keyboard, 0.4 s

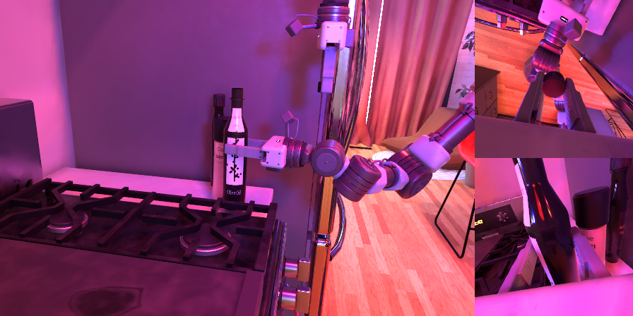R -7 234 844, -95 0 32, 32 0 95, 54. L 192 94 796, 0 100 0, 14 0 99, 32. Camera 405, 1 30 95, 100 -4 0

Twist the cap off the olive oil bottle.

R> a1 f9 s2 z21 L> a11 f32 s65 e15 x10
